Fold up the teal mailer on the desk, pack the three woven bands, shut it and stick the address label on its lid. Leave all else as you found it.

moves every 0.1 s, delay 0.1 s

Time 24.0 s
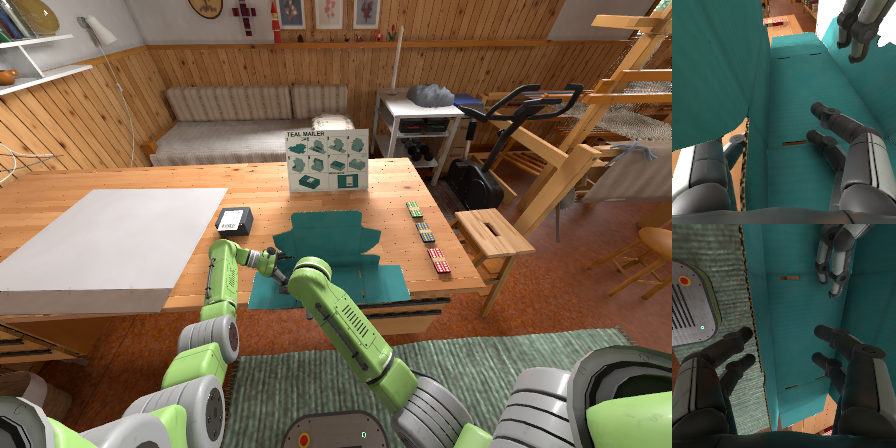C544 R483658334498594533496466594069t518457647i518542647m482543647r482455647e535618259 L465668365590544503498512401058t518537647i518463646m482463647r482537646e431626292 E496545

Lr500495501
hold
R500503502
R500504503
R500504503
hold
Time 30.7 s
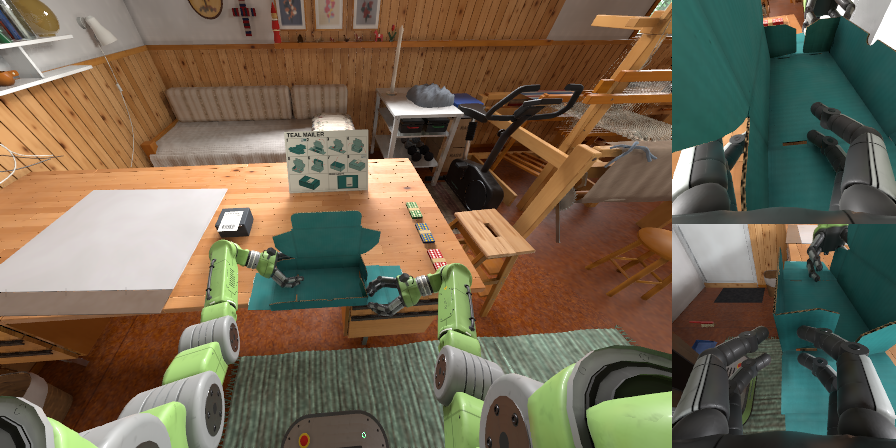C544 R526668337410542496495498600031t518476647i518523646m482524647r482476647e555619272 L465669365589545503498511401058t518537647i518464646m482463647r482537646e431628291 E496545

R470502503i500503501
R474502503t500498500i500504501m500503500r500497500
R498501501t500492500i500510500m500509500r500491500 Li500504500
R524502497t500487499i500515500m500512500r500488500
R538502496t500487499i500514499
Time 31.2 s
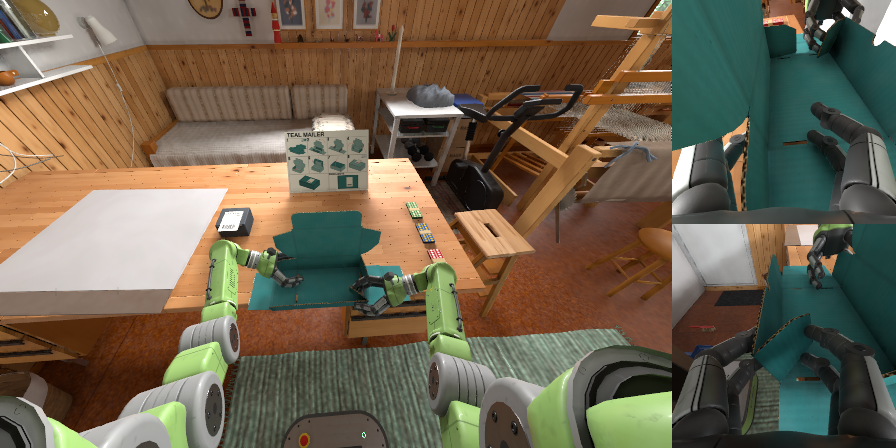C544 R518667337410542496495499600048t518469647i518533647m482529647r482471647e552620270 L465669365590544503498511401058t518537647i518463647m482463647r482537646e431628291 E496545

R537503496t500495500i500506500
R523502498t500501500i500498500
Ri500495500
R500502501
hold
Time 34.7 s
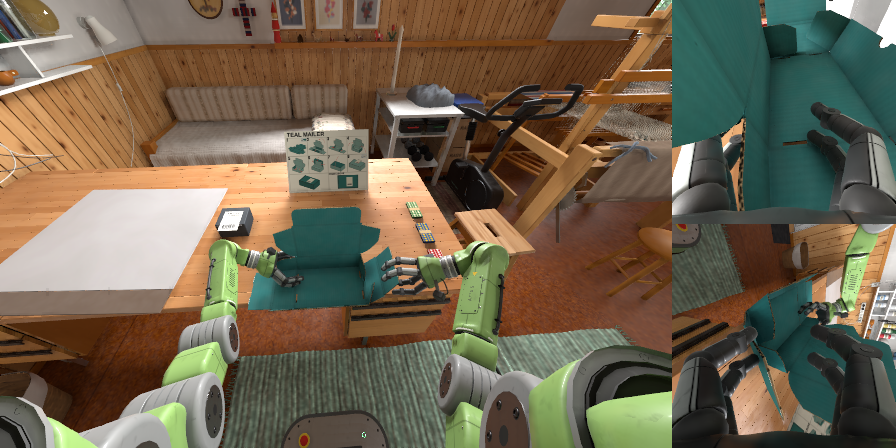C544 R537644340413548507452413510059t518463646i518538647m482537647r482462646e556618268 L465669365590544503498511401060t518537647i518461647m482463647r482537646e431627291 E496545

R478492506486500525500 Li500507499
R480497507482501522500
R481500508479502519500r500502501
R485504509476502512500
R491509510473501506500 Li500507500
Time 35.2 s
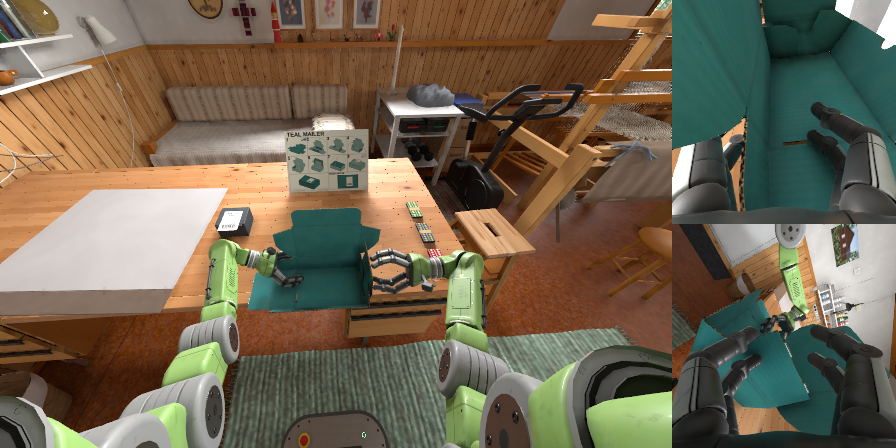C544 R526639343401511500490408538059t518463646i518538647m482537647r482464646e557618274 L465669365589545503498511401059t518537647i518462646m482463647r482537646e431627291 E496545

R497517508472501503500
R501524505472502501500r500499500 Lr500495502
R503525496475502499500r500497500e502503499
R503521486479502498500r500496500e498504489
R501516477483502497500r500496500
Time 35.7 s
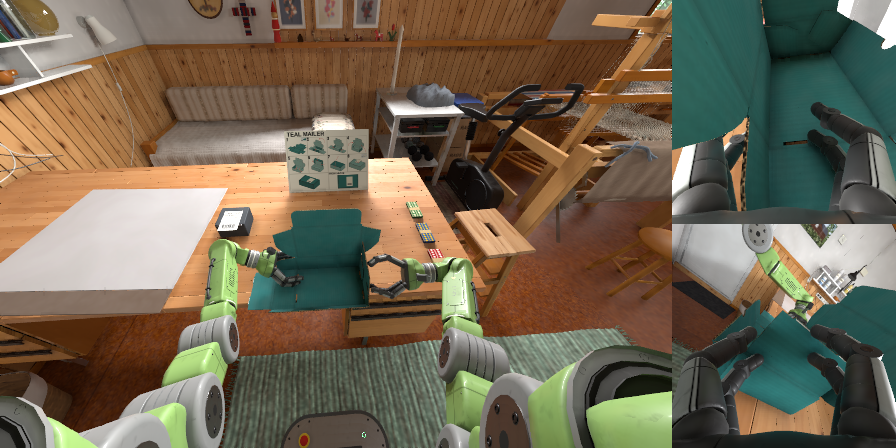C544 R526647343400507498494436577059t518463646i518538647m482537647r482466647e559618279 L465668365589545503498511401058t518537647i518464647m482463647r482538647e431627291 E496545

R499510473487501498500r500496500 Lr500494501
R497507473r500498500
R493507478499500500500i500499500r500499500
R488508491506499498500r500501500 L501514497i500505499r500495500
R484510504511498497500
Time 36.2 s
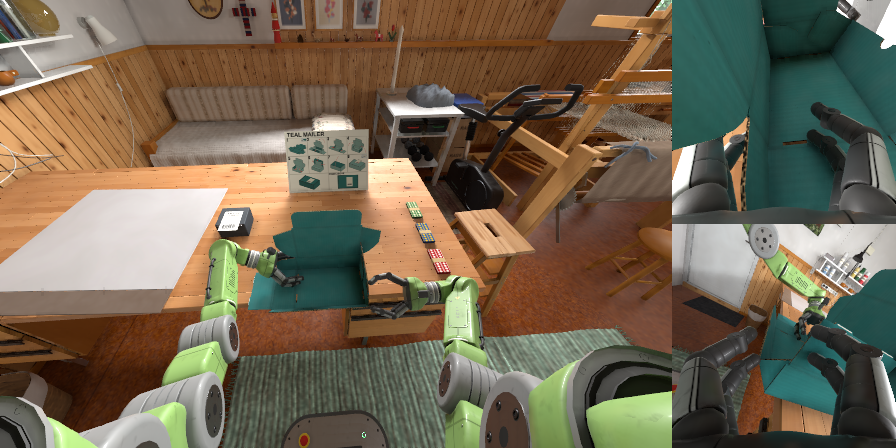C544 R525652331400509500495448585059t518463646i518537647m482538647r482462647e556619268 L465669365589545503497511401058t518537647i518463647m482463647r482537647e431627292 E496545

R485509515509498497500
R487507521505499497500
R488508522503499495500
R488511518503499492500m500501501
R492512507507498487500r500502500 Lr500496501
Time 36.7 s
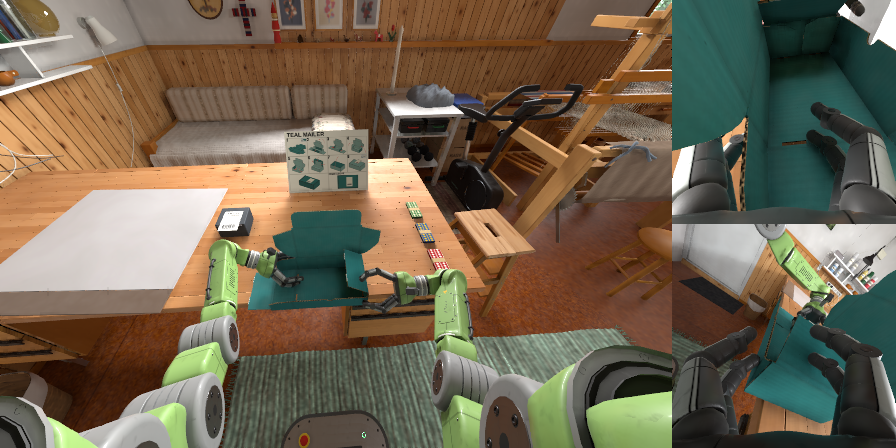C544 R519655338401516499489438578058t518463646i518537647m482537646r482461647e554622271 L465669365589545503498512401059t518537647i518462647m482463647r482536646e431627291 E496545

R497512497511497482500r500503500 Li500507499
R501510492515494480500m500498500 Lr500496501
R504508492518492480500m500495499r500503500
R505508498520490483500m500492499r500501500 Lr500497501
R505508505521488487500m500490499
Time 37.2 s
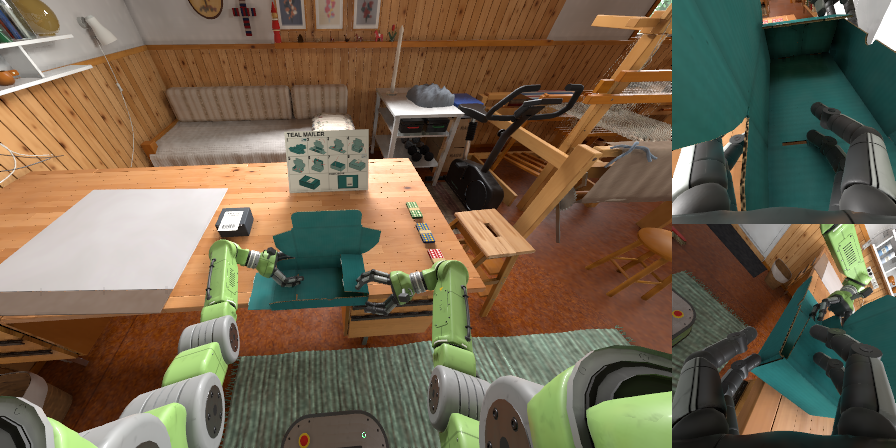C544 R520660335411546499462428558058t518463646i518537647m482544647r482463647e551623265 L465669365590545503498511401058t518537647i518463646m482463647r482537646e431627291 E496545

R504508514521487491500m500489499
R503508522520487495500m500488499r500501500
R502509525518487497500m500488499
R500510526516489497500m500489500
R499510526515490497500r500499500
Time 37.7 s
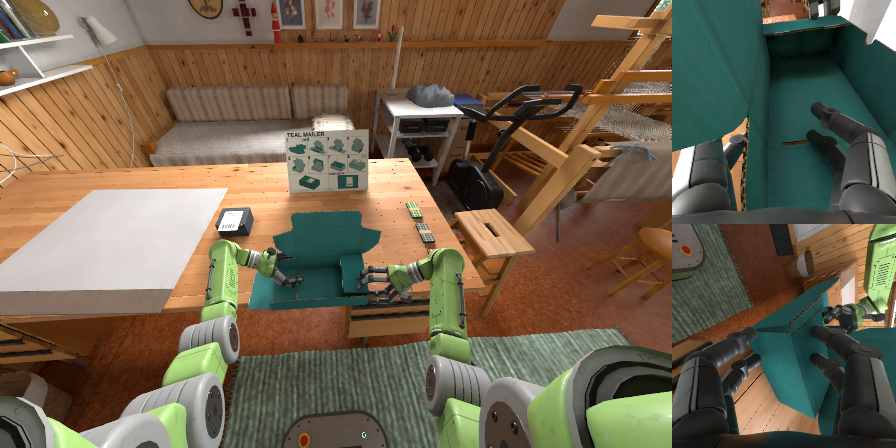C544 R522663343417556498445419519058t518463646i518537647m482539646r482463647e552625270 L465669365589545503498512401058t518537647i518463646m482463647r482536646e431627291 E496545

R498510524512491498500m500489500 Lr500498501
R498509518508494499500
R498507512505498497500
R495503508504501489500m500489499
R491500507505502480500
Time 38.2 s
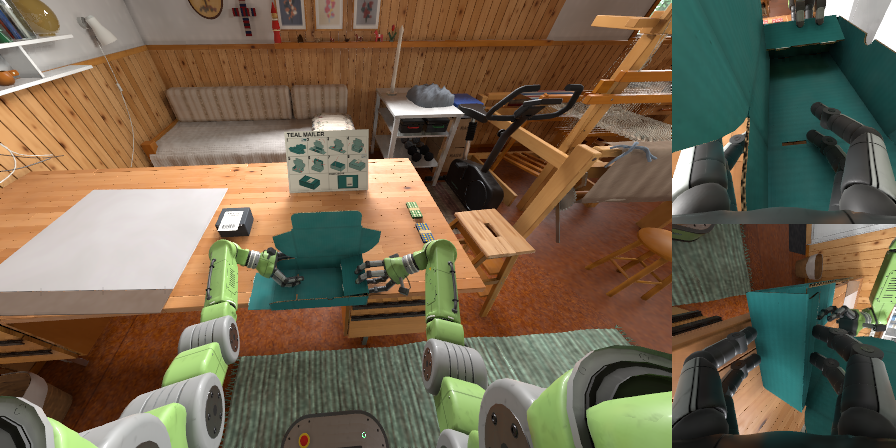C544 R522665351420560499440420498060t518463646i518539647m482538647r482463647e553626278 L465669365589545503498512401058t518537647i518463646m482463647r482536646e431627291 E496545

R489499507505503475500i500497500m500490499 Li500506500r500498501
R489499506505503474500
R489499505504502474500m500494500 Lr500499501
R490499504502501475500 Li500505500
R492500503500500475500i500501500m500499501
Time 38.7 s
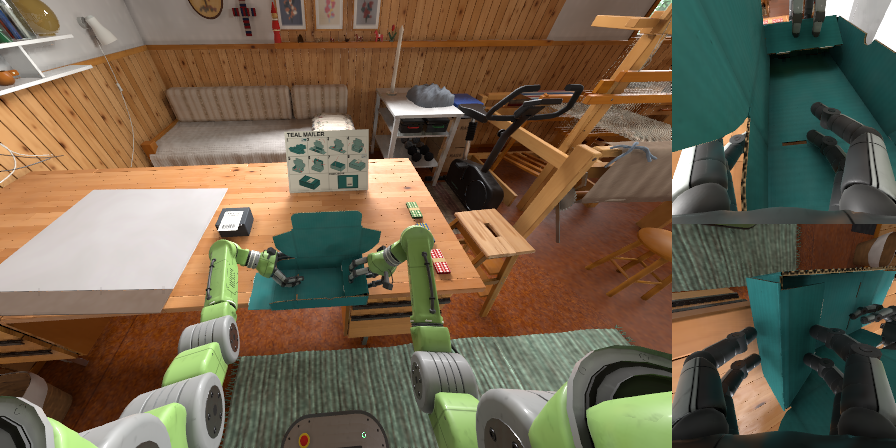C544 R518663354452587508412452495058t518463646i518536647m482531646r482463647e547626274 L465669365590544503498512401058t518537647i518464647m482463647r482537646e431627291 E496545

R493500502499499474500i500501500m500501501
R493501502498499474500m500502501
R494502502498499476500m500502501 Li500504499
R496502502499500484500m500503500
Rm500503500
